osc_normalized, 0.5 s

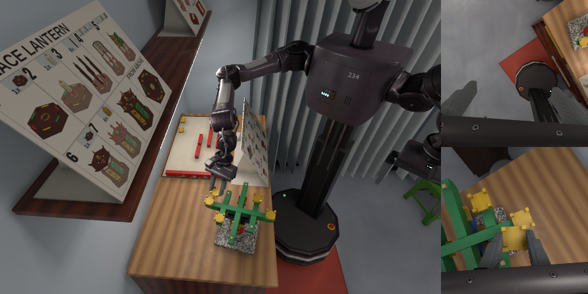R 618 -177 1046, 40 9 -91, 22 -98 0, 33. L 458 306 1337, 0 1 -100, 0 -100 -1, 110. Base. Camera 981 235 1806, -50 -52 -69, -70 71 -3

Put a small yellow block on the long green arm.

[0.341, 0.657, 0.037, 0.006, -0.005, 0.339, 0.57, 0.000, 0.000, 0.000, 0.000, 0.000, 0.000, -1.00, 0.000, 0.000, 0.000]
